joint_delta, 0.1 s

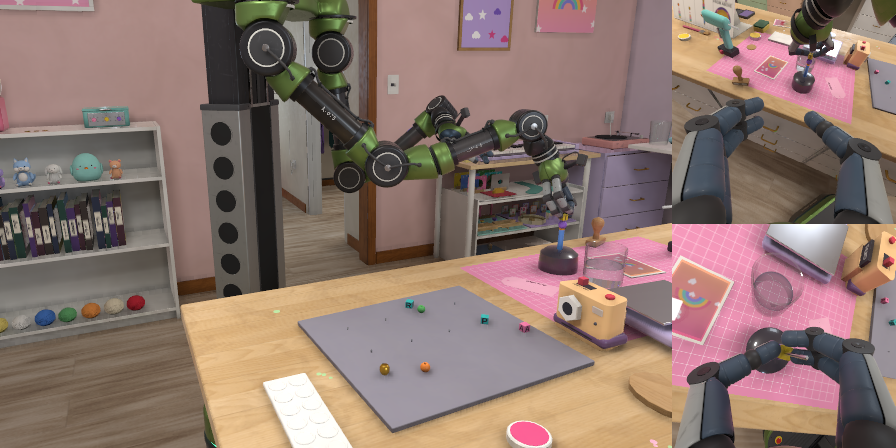R joints -19 39 72 -2 -77 121, 755 -81 131, 32 -50 -80, -46 -83 33, 4, tips 0 -12 130, 12 6 129, -12 12 131. L joints 13 2 130 71 -102 60, 538 137 226, 75 -43 -50, -50 -87 0, 44, tips 0 31 145, 12 -30 146, -12 -30 146. Torso joints 551. Base. Camera 635 -1369 467, -31 91 -28, 95 32 -2

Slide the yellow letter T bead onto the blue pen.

R500498497500504500496t500503498i500500500m500494497 L500500500500500500499t500500500i500500500m500500500 B500500500
